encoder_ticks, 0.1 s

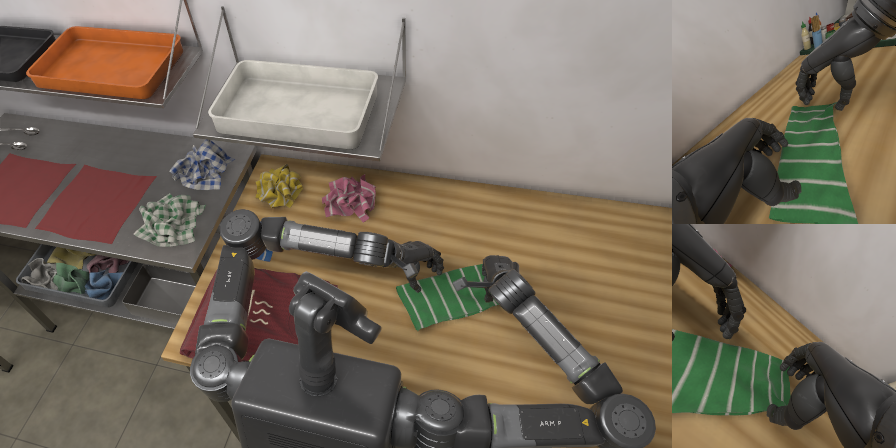R joints 88 78 -62 129 66 -67 47, 490 -282 86, 12 8 -99, 98 13 12, 54, tips 15 13 124, 21 81 125, 4 82 125, -13 82 122, -27 84 109. L joints 110 15 -89 105 65 -59 72, 479 -137 85, -9 -27 -96, -84 54 -7, 54, tips 15 -12 124, 21 -81 125, 4 -82 125, -13 -82 122, -28 -84 110. Torso joints 136. Base. Camera -302 -248 1293, 58 25 -78, 27 -96 -10
3049,2937,1338,3516,2804,1285,2584,54,15,13,124,21,81,125,4,82,125,-13,82,122,-27,84,109,3301,2215,1034,3247,2789,1380,2866,54,15,-12,124,21,-81,125,4,-82,125,-13,-82,122,-28,-84,110,136,0,0,2048

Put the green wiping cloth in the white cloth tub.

3053,2898,1333,3578,2719,1184,2782,56,15,11,124,21,83,125,4,82,125,-13,82,122,-28,85,109,3288,2203,1037,3159,2882,1446,2681,56,15,-12,124,21,-83,125,4,-82,125,-13,-82,122,-28,-86,110,135,0,0,2048
